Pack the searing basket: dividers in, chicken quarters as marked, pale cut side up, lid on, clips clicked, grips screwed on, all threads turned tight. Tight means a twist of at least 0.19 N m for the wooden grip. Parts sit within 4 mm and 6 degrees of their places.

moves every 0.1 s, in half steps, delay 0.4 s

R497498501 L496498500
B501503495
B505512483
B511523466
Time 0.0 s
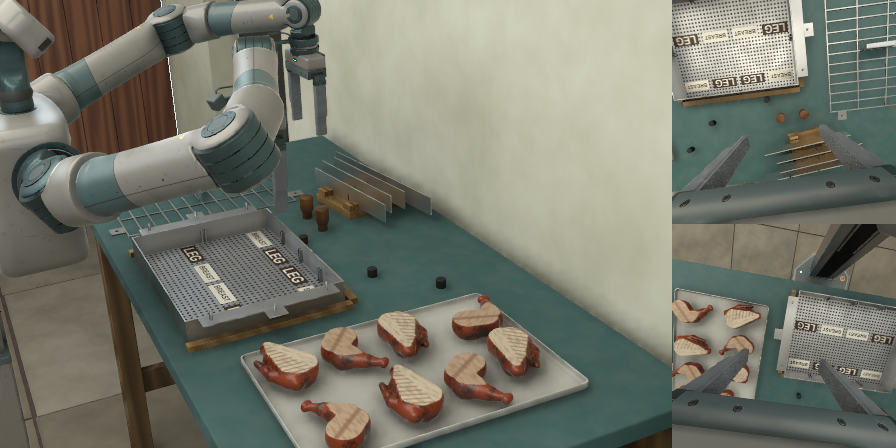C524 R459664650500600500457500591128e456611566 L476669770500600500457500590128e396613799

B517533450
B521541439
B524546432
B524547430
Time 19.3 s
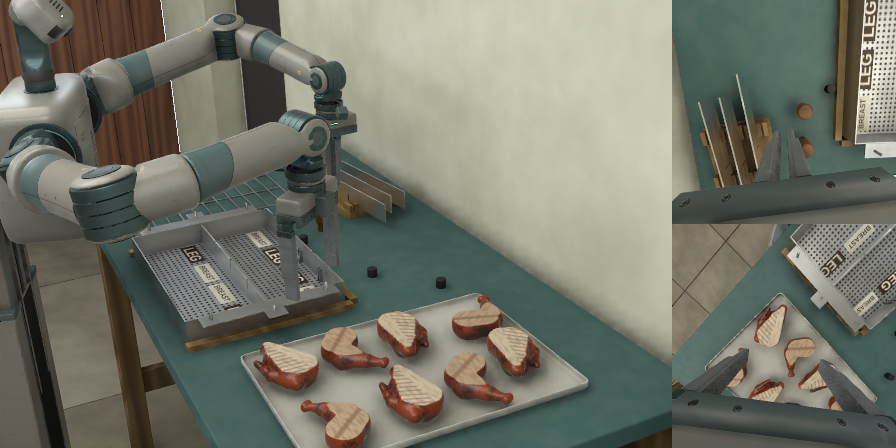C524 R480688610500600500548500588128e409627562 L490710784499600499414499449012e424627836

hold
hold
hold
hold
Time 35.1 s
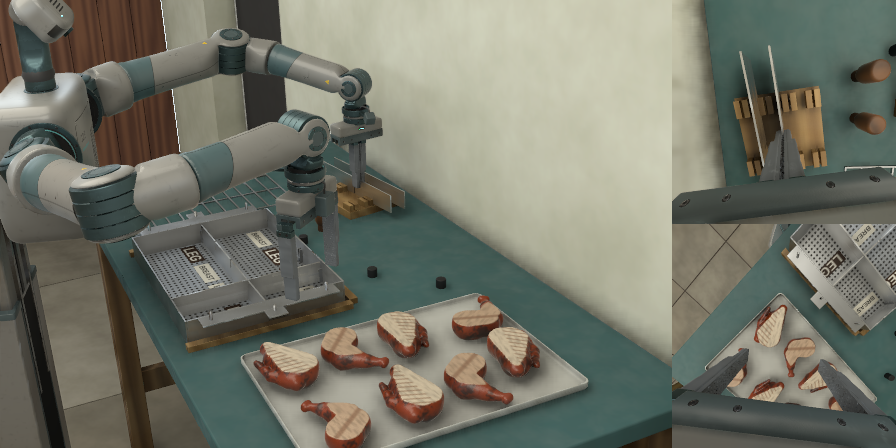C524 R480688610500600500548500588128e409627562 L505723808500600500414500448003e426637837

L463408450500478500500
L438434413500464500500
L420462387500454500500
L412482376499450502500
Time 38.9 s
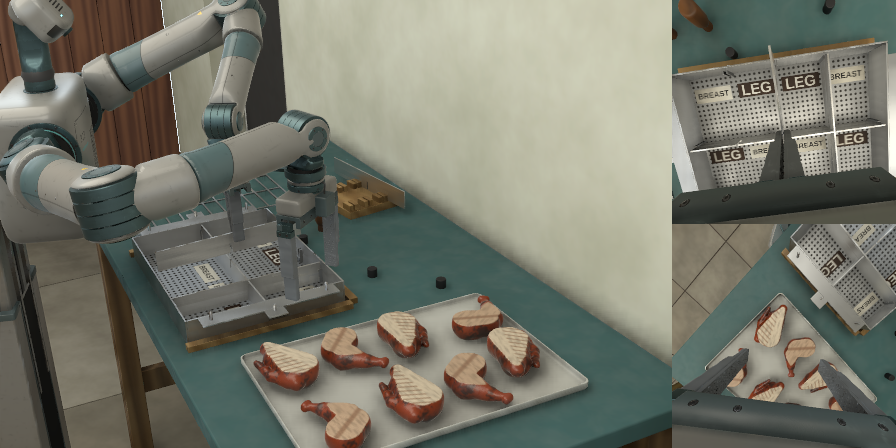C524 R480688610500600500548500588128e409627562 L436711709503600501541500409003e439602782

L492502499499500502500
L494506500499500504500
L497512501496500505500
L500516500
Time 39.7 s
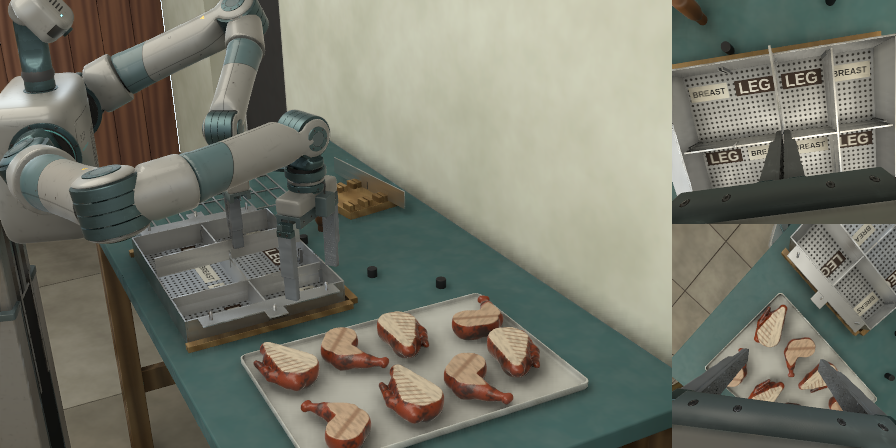C524 R480688610500600500548500588128e409627562 L435715708501600501541500409003e440605781

L495502507
L495502509
L495502507
L496506505
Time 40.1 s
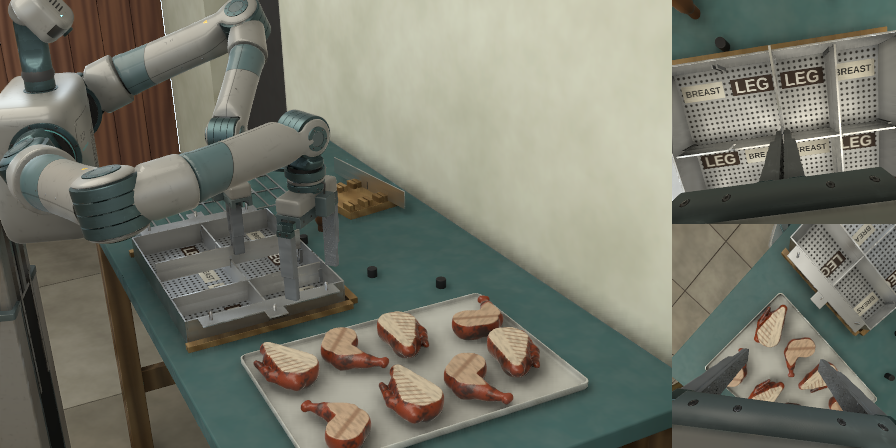C524 R480688610500600500548500588128e409627562 L435719708500600500541500409003e442608781

L496510505
L497512503
L498510499
L499506497502500501500
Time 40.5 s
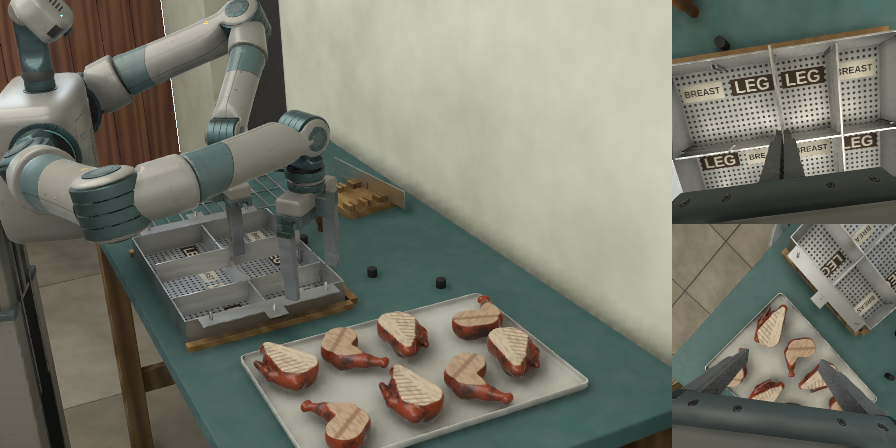C524 R480688610500600500548500588128e409627562 L435719709501600499541499409003e442608782

L499504497
L499504497
L498504499
L497502501
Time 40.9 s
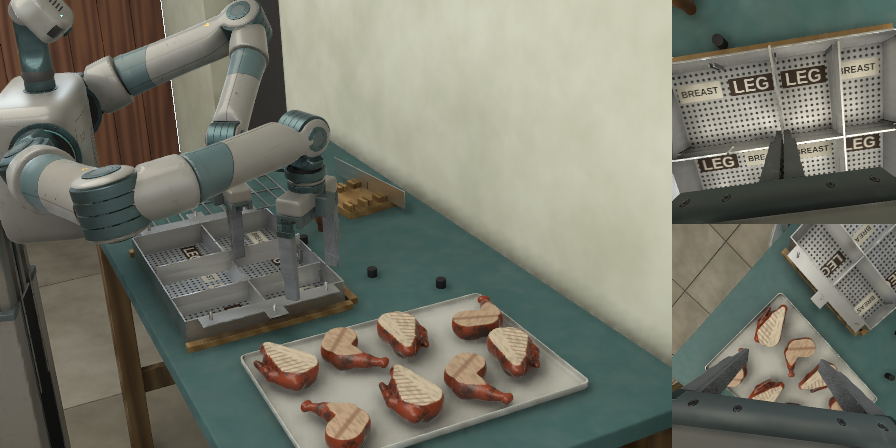C524 R480688610500600500548500588128e409627562 L435721709500600500541500409003e442610781

hold
hold
L497508503
L497518503
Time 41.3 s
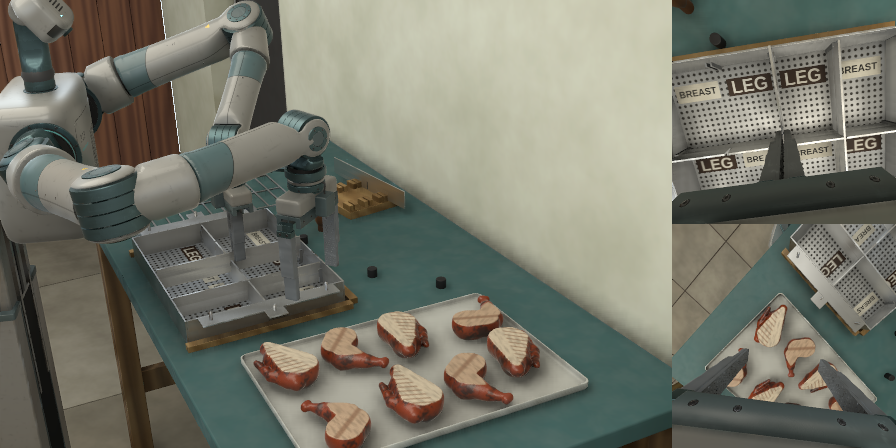C524 R480688610500600500548500588128e409627562 L435722708500600500541500409003e443611780

L496524505
L497522503
L497514503
hold
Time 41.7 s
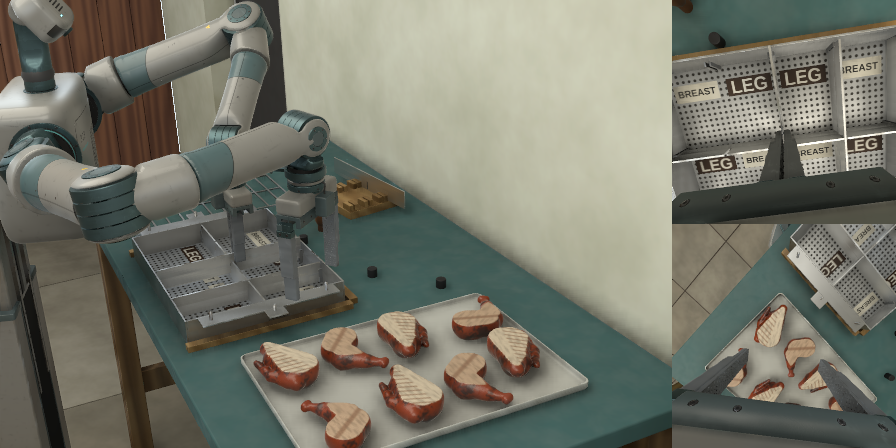C524 R480688610500600500548500588128e409627562 L435723708500600500541500409003e443611780

hold
L497500503500500500510
hold
hold
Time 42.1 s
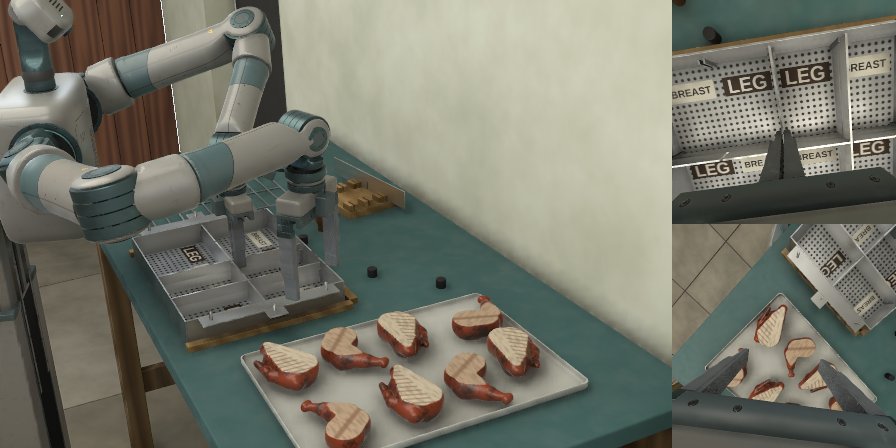C524 R480688610500600500548500588128e409627562 L435727708500600500541500409003e444614780

hold
L497496501
L497480501e494484498
L497460501
L497432501
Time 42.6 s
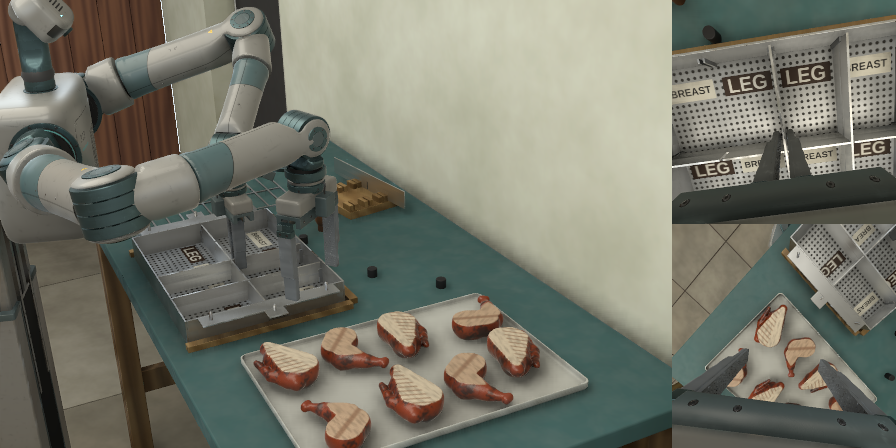C524 R480688610500600500548500588128e409627562 L435727709500600500541500409013e444614780

L503414510500502500500
L530420545500516500500
L563442589500534500500
L592470628500548500500
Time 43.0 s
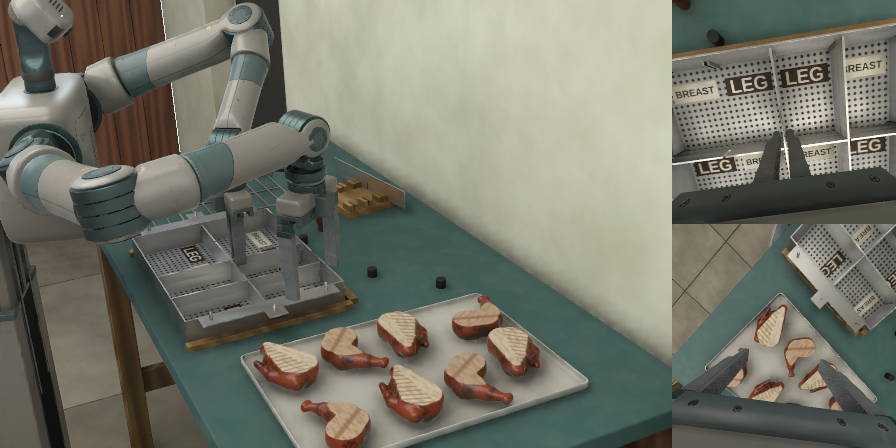C524 R480688610500600500548500588128e409627562 L435722708500600500541500409013e442610781

L604486647500556500500e470528640
L604496647500556500500
L598498639500554500500
L594498633501552498500
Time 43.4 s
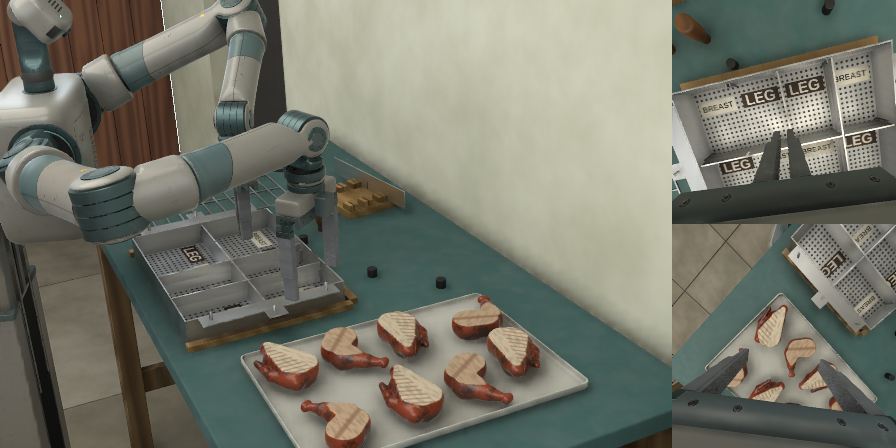C524 R480688610500600500548500588128e409627562 L442711717500600500530500405013e439605790

L593498630501552498500
L593500630501552498500
L594500633501552498500e474532559
L594500633501552498500
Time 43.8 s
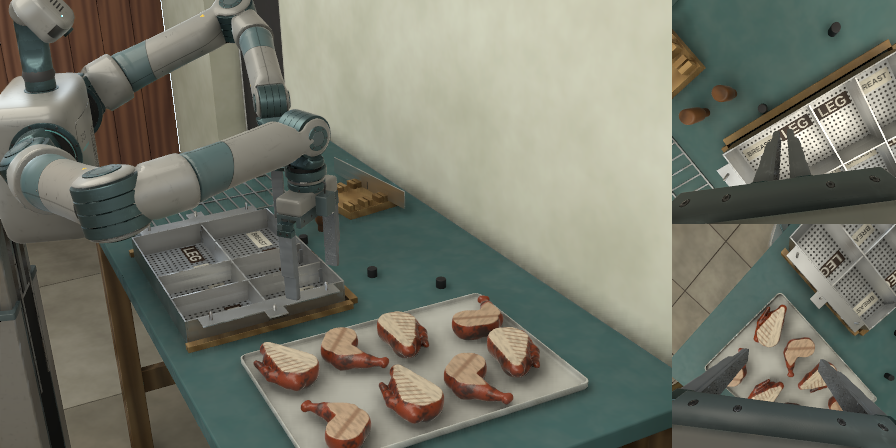C524 R480688610500600500548500588128e409627562 L462710744500600499494499400013e432612818

L593498630501552498500
L593498630501552498500
L593498630501552498500
L593500630501550498500
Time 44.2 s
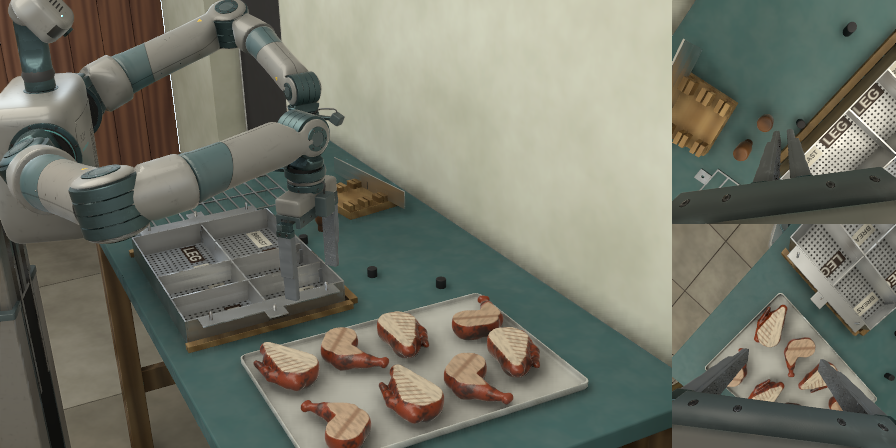C524 R480688610500600500548500588128e409627562 L478710766500600499465499406013e427618830

L592500628501550498500
L585500621501548498500
L579502610503544499500
L567506591503536497500
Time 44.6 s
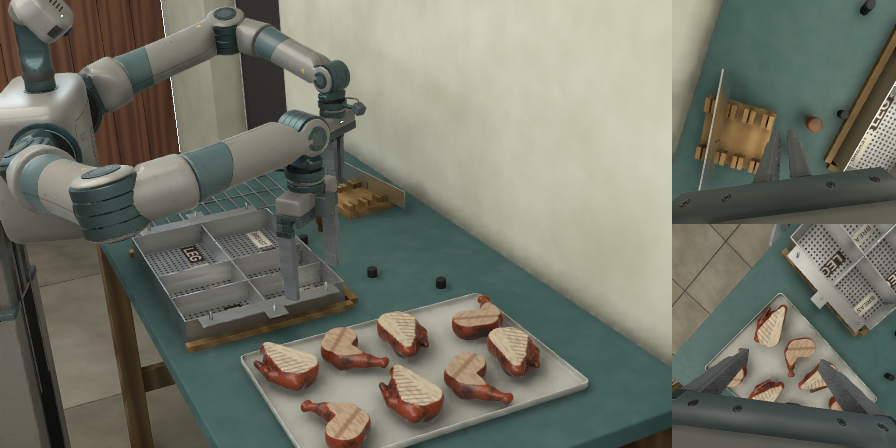C524 R480688610500600500548500588128e409627562 L492710785500600499441499419013e425623834

L553510571501530496500
L534512547501520496500
L519514528501512498500
hold
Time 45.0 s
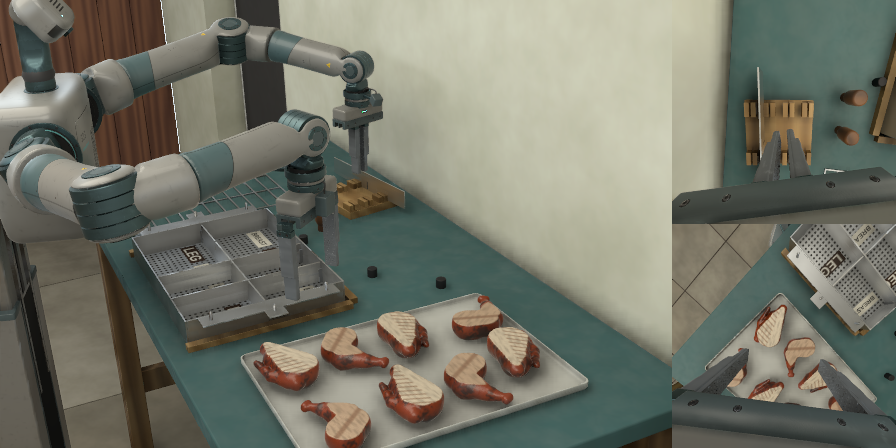C524 R480688610500600500548500588128e409627562 L507711805499600499422498438013e427629834

hold
L500500500
hold
hold
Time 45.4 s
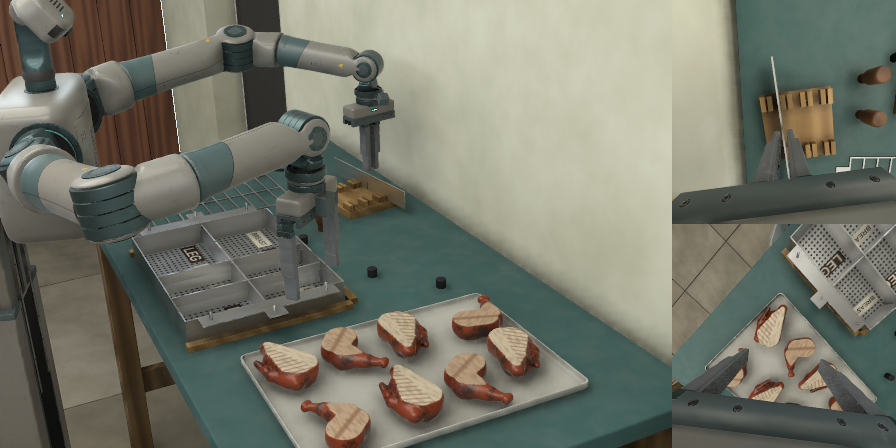C524 R480688610500600500548500588128e409627562 L513713814500600499415499447013e430634830

hold
hold
hold
hold
L496498499
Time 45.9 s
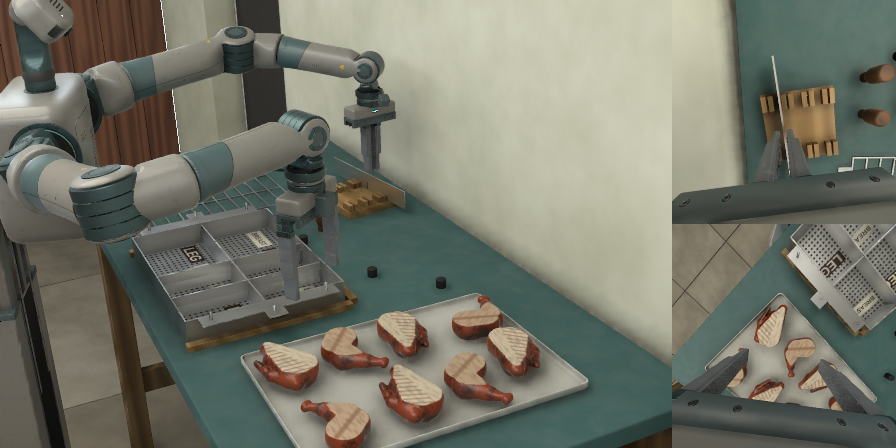C524 R480688610500600500548500588128e409627562 L514714814500600500415500447013e430634830

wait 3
L496512505500502500500
L495526507
L495538507
L496540505e510522491
L495536502e508514490
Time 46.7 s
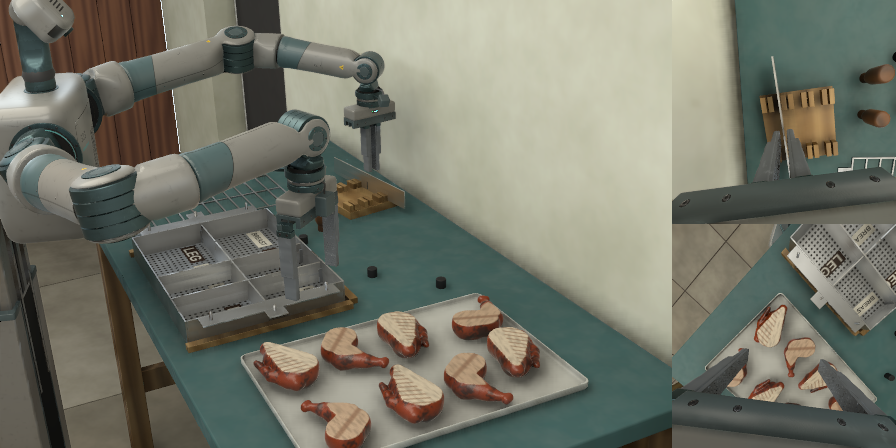C524 R480688610500600500548500588128e409627562 L514714813500600500415500447013e430634830

L496528500e508514490
hold
L496506499
L497500501
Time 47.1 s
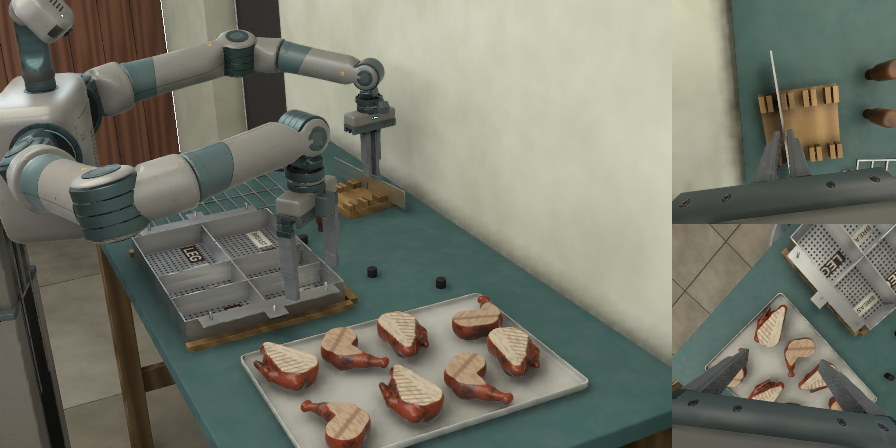C524 R480688610500600500548500588128e409627562 L513719814500600500415500448013e430637830

hold
hold
hold
L497498501500500500488
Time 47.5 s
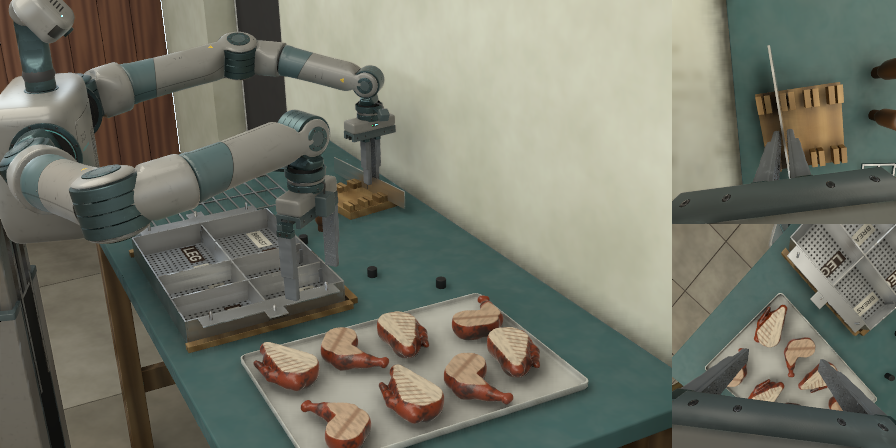C524 R480688610500600500548500588128e409627562 L513723814500600500415500448013e431638830

hold
hold
hold
L496488500
L496468500
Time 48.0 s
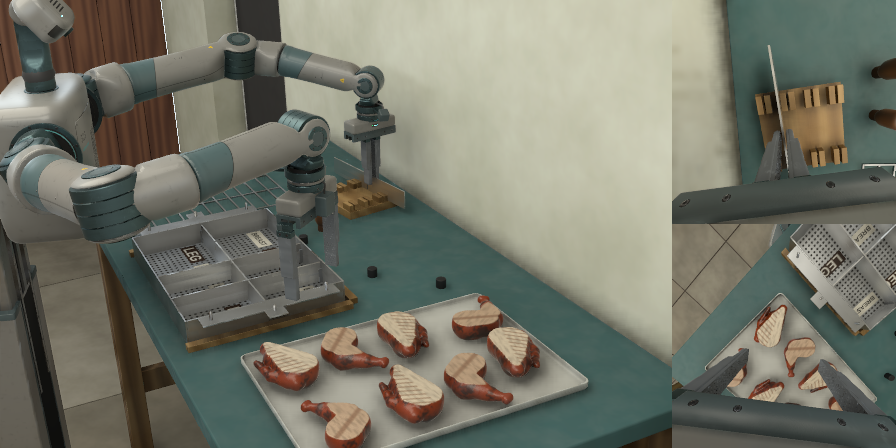C524 R480688610500600500548500588128e409627562 L513723814500600500415500448003e431638830

L497436501
L498404499
L479396482500490500500
L445412452500476500500
L408442421500460500500
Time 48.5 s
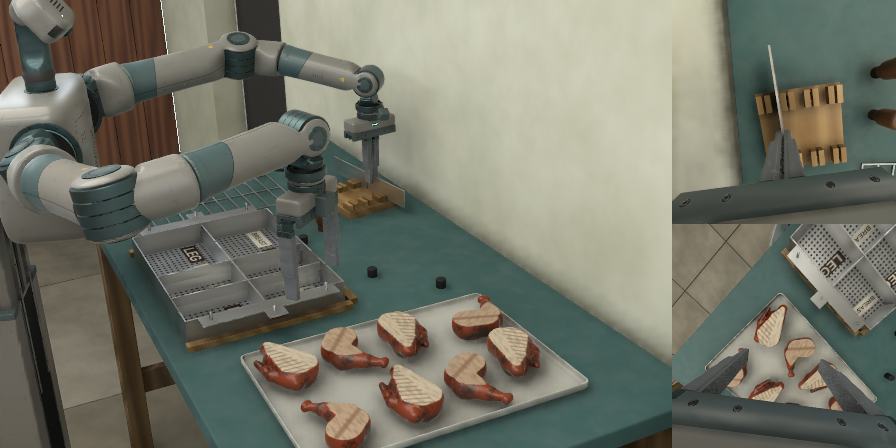C524 R480688610500600500548500588128e409627562 L513722814500600500415500448003e430637830

L382468399500448500500
L371484388498440499500e460454534
L368494383497438501500e468460522
L368498383497440501500e477460511
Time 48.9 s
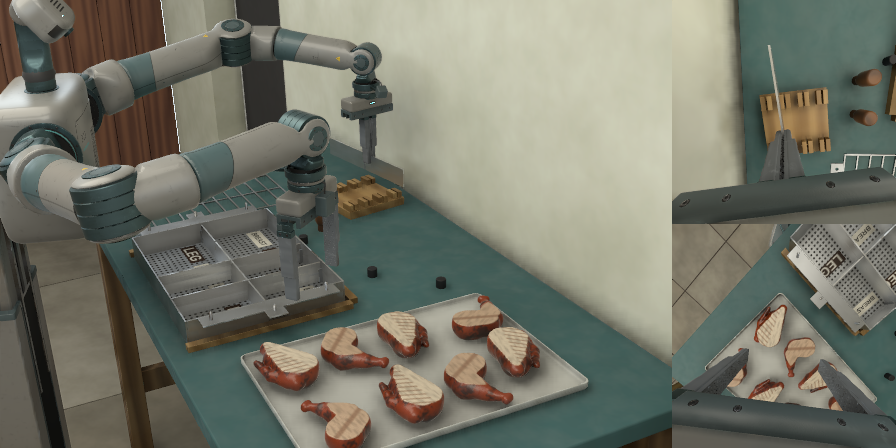C524 R480688610500600500548500588128e409627562 L511706811500600500417500444003e427628832

L368500383497440501500e487464500
L368500385497440501500e496464488
L368500383497440501500e506464477
L368500383497440501500e516462463
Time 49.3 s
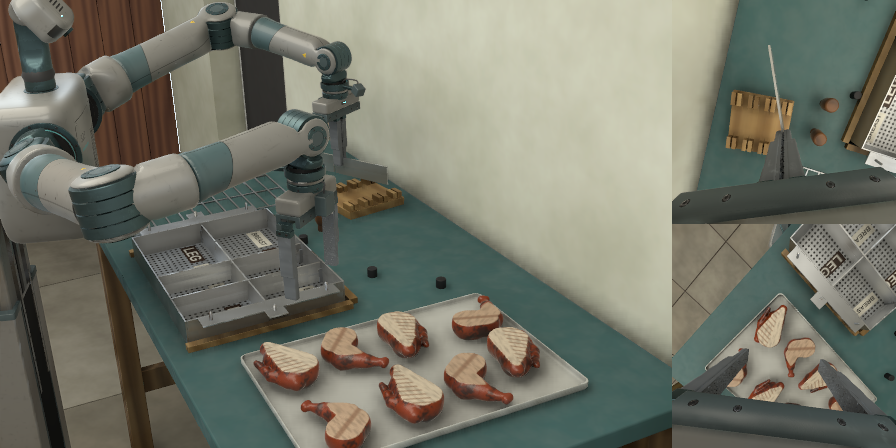C524 R480688610500600500548500588128e409627562 L491702793502600500440501420003e419620840

L368500383499440502500e524460451
L368500385499440502500e532460437
L368498385500440500500e538456420
L371502386498442499500e541454406
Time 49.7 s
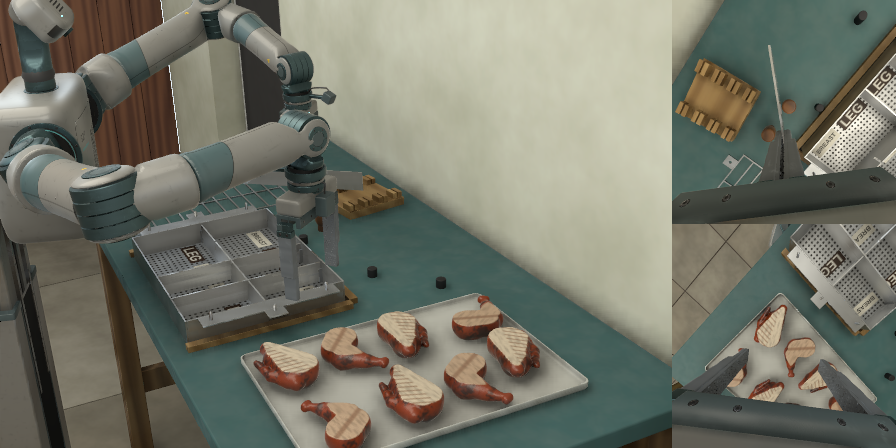C524 R480688610500600500548500588128e409627562 L466702771503600500475501403003e418611838

L377506393498446499500
L392518405497452501500
L414532426499462502500
L440540448499474502500
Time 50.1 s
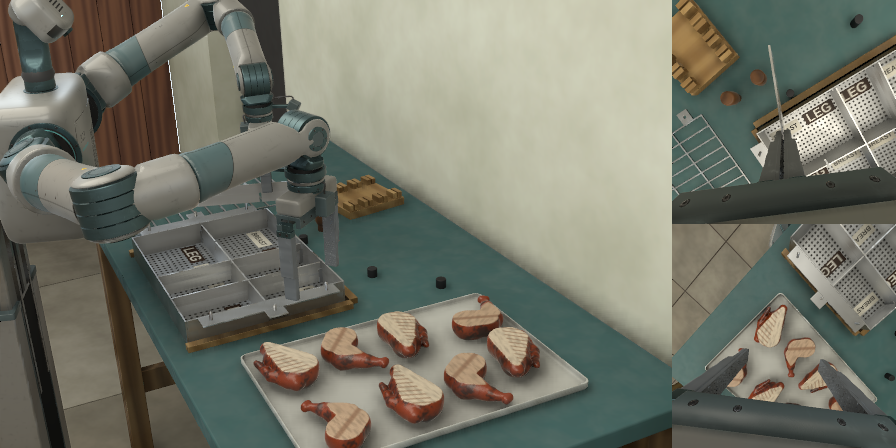C524 R480688610500600500548500588128e409627562 L447702754503600501506501400003e421605830

L465540472499484502500
L483530489
hold
hold
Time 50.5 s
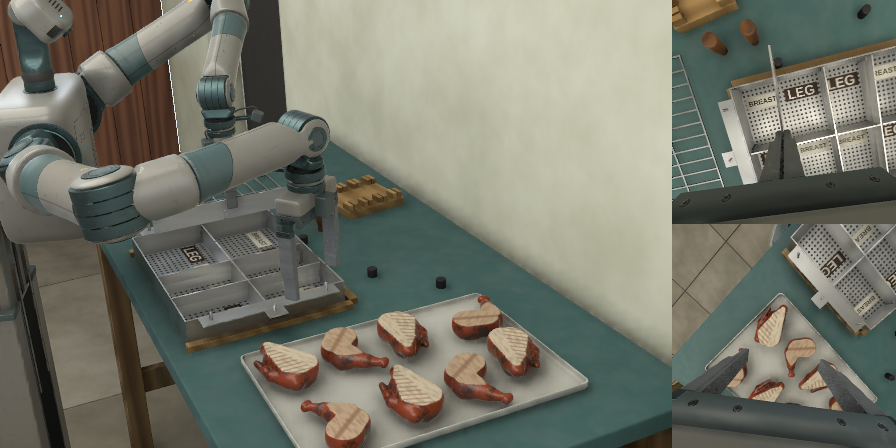C524 R480688610500600500548500588128e409627562 L427706736503600502536501407003e430599809

hold
hold
hold
hold
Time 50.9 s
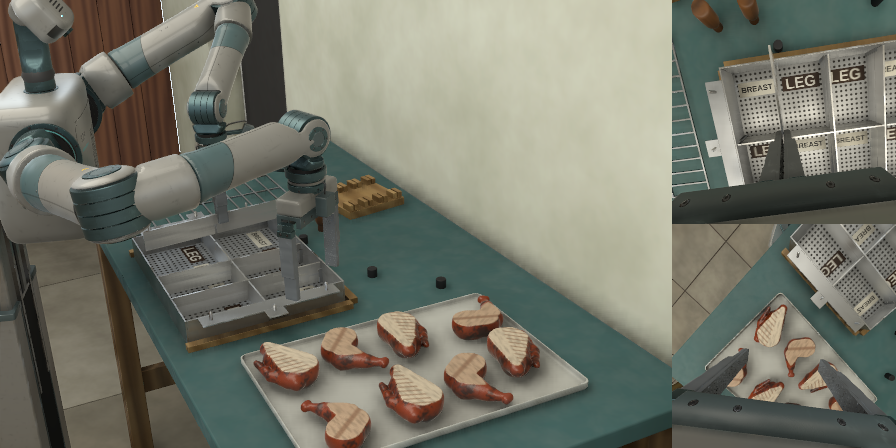C524 R480688610500600500548500588128e409627562 L425711734502600502541501409003e433602806

hold
hold
L499498504
hold
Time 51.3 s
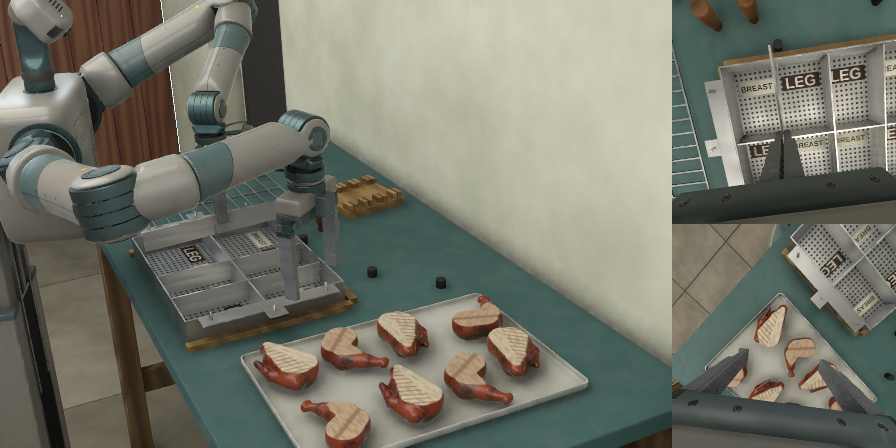C524 R480688610500600500548500588128e409627562 L425711734502600502541501409003e433602806

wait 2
L497508503
L496516500
L496518500e509512493
L496514500e507508494
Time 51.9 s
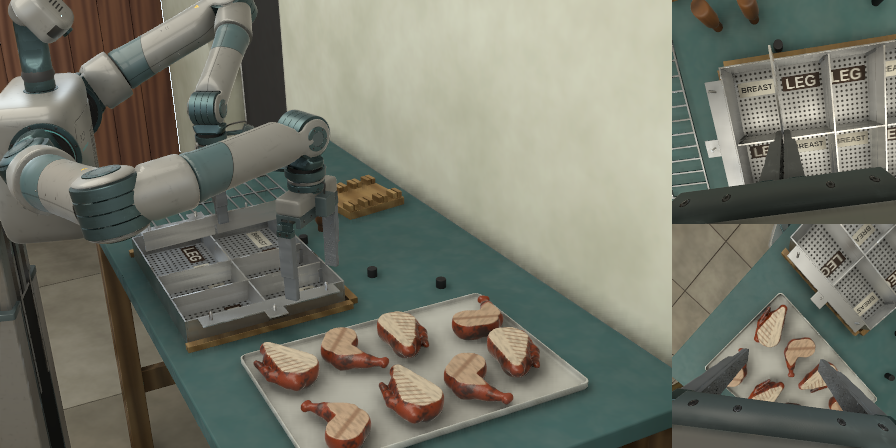C524 R480688610500600500548500588128e409627562 L425711734502600502541501409003e433602806

L494508500e504504495
L490504498e504504495
L490504498497500501500
L494506500497500503500
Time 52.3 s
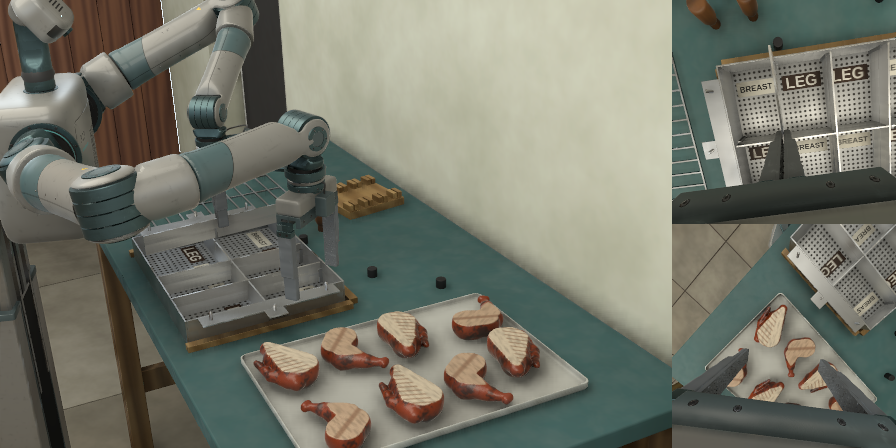C524 R480688610500600500548500588128e409627562 L425713734502600502541501409003e434603806

L497512501
L500516500499500504500
L500520500
L500518500
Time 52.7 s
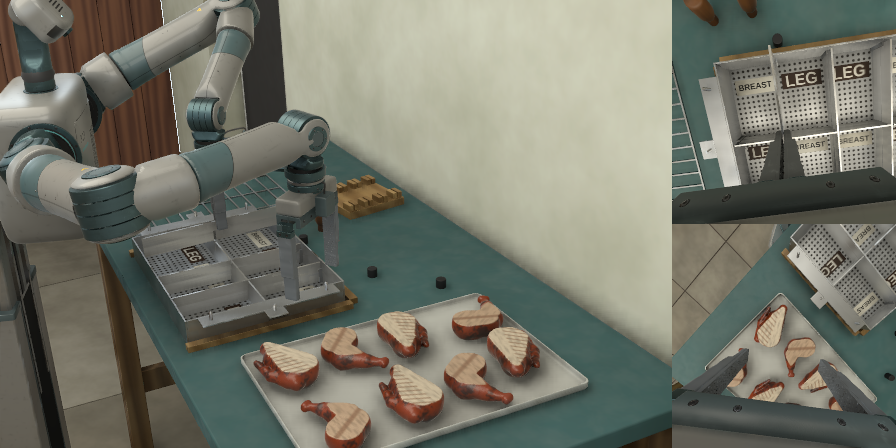C524 R480688610500600500548500588128e409627562 L424715734502600501541500409003e434604805

L497514503
L495508507
L495504509
L495502509
